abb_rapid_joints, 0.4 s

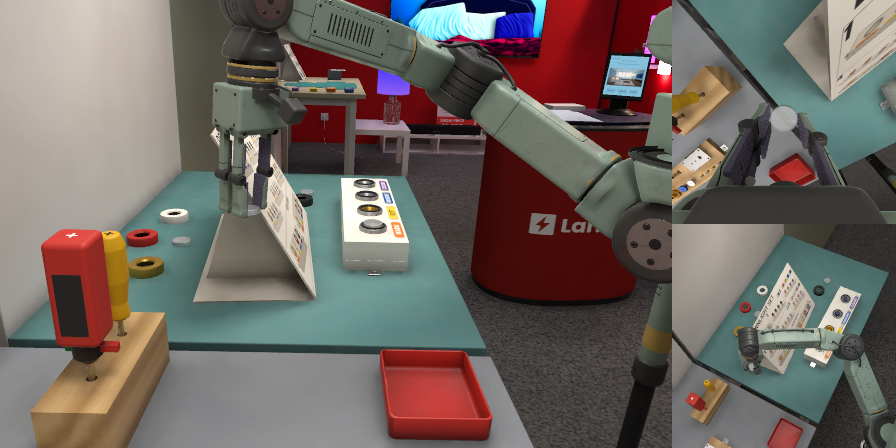R joints 44 118 -82 75 114 -100 75, 790 -13 195, 7 1 -100, -63 -77 -6, 34. Torso joints 604. Base. Camera 678 686 413, -1 -94 -34, -100 0 3
MoveAbsJ [44.4,118.4,-81.8,75.3,114.4,-100.2,75.0], vmax, fine, tool0;
g_MoveTo 34.1;
Set_torso [603.9];
Set_base [0.0,0.0,0.0];

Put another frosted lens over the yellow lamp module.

MoveAbsJ [61.1,112.3,-71.3,90.9,111.8,-102.5,65.7], vmax, fine, tool0;
g_MoveTo 28.4;
Set_torso [605.1];
Set_base [0.0,-0.1,0.0];
